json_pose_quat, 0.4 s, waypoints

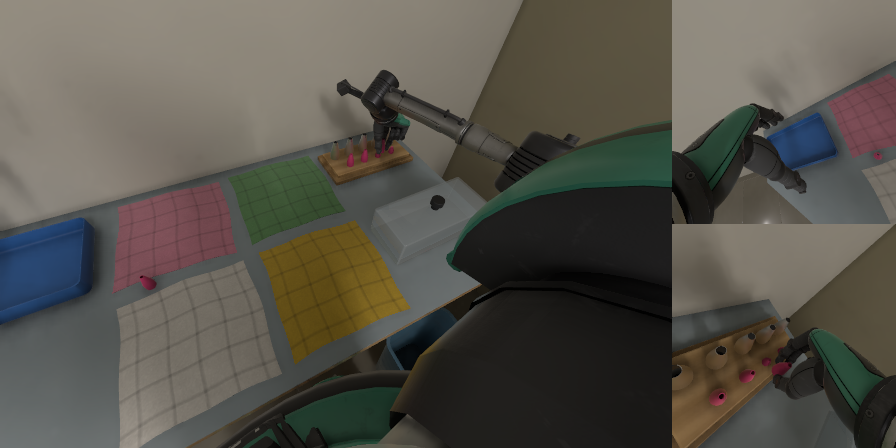R 529 -539 78, -1 0 -100, 33 -94 -1, 14, tips 15 31 124, 24 61 125, 6 59 125, -10 43 57, -22 41 52. L 545 240 324, 0 0 -100, -100 0 0, 96, tips 15 12 123, 21 -106 124, 4 -106 125, -13 -107 122, -28 -104 102. Base. Head -36 49. Camera 91 -46 535, 49 -38 -78, -58 -81 4
{"right": {"position": [0.529, -0.539, 0.078], "rotation": [0.002, -0.986, -0.167, 0.004], "gripper": 0.014, "thumb": [0.015, 0.031, 0.124], "index": [0.024, 0.061, 0.125], "middle": [0.006, 0.059, 0.125], "ring": [-0.010, 0.043, 0.057], "little": [-0.022, 0.041, 0.052]}, "left": {"position": [0.545, 0.240, 0.324], "rotation": [0.001, 0.707, -0.707, -0.001], "gripper": 0.096, "thumb": [0.015, 0.012, 0.123], "index": [0.021, -0.106, 0.124], "middle": [0.004, -0.106, 0.125], "ring": [-0.013, -0.107, 0.122], "little": [-0.028, -0.104, 0.102]}, "base": [0.000, 0.000, 0.000], "head": [-0.621, 0.848]}

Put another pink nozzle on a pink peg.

{"right": {"position": [0.548, -0.552, 0.067], "rotation": [-0.003, -0.987, -0.163, 0.002], "gripper": 0.000, "thumb": [0.016, 0.039, 0.122], "index": [0.023, 0.056, 0.124], "middle": [0.006, 0.055, 0.124], "ring": [-0.010, 0.043, 0.056], "little": [-0.022, 0.042, 0.051]}, "left": {"position": [0.546, 0.240, 0.324], "rotation": [0.000, 0.707, -0.707, 0.000]}, "base": [-0.001, 0.001, 0.000]}
